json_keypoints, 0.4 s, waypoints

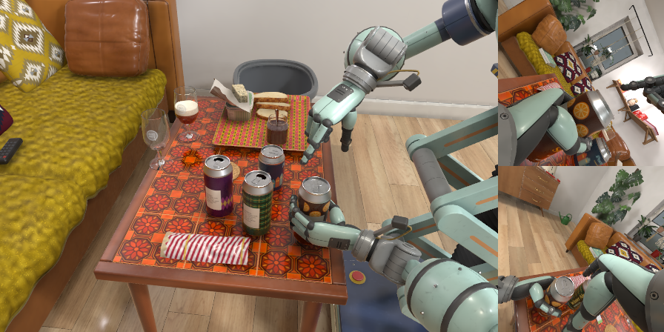R 421 7 219, 8 5 -100, 77 64 10, 67, tips 15 -9 124, 15 102 125, 6 44 74, -10 40 66. L 447 18 105, 44 -89 12, -90 -44 5, 33, tips 15 -22 124, 21 -74 124, 5 -64 125, -13 -72 121. Camera 508 632 641, 8 -80 -60, -99 -11 1
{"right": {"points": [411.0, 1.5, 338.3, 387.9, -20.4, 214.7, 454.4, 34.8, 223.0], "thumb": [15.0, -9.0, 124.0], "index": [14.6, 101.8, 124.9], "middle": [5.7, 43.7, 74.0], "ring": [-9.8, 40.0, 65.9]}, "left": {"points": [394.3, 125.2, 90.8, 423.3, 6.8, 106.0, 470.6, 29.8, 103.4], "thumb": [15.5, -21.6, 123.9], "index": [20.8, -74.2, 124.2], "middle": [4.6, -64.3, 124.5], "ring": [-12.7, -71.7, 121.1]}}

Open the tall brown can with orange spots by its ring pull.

{"right": {"points": [422.7, 33.5, 326.8, 388.3, 16.9, 205.0, 468.4, 50.6, 208.8], "thumb": [14.9, -10.8, 122.8], "index": [14.7, 104.5, 123.7], "ring": [-9.7, 39.8, 66.6]}, "left": {"points": [395.0, 124.8, 82.8, 430.9, 9.7, 97.2, 464.2, 25.8, 95.4], "thumb": [16.0, -34.7, 121.1], "index": [21.1, -70.6, 123.8], "middle": [4.1, -59.5, 122.7], "ring": [-13.1, -71.1, 120.9]}}
